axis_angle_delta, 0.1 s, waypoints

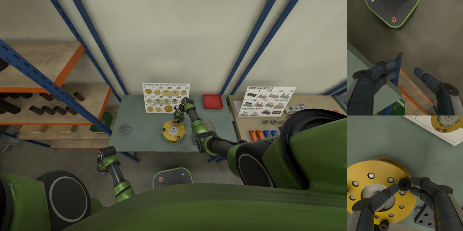R 548 -140 912, -1 -2 -100, 31 -95 1, 21, tips 0 -20 142, 12 18 146, -12 17 146. L 263 388 927, 0 0 -100, -57 82 0, 35, tips 0 27 146, 12 -25 147, -12 -25 147. Base. Head -11 60. Camera 98 -12 1828, 49 -9 -87, -19 -98 0

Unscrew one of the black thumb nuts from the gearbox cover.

right position: -0.1 0.0 -0.1; rotation: 0.01 -0.01 -1.00 40.3; gripper: 1.9; thumb: 0.0 0.2 0.0; index: 0.0 0.0 0.0; middle: 0.0 0.0 0.0
left position: 0.0 0.0 0.0; rotation: -0.33 -0.23 0.92 0.3; gripper: 3.4; thumb: 0.0 0.0 0.0; index: 0.0 0.0 0.0; middle: 0.0 0.0 0.0
base: 0.1 0.0 0.1
head: 0.4 0.0
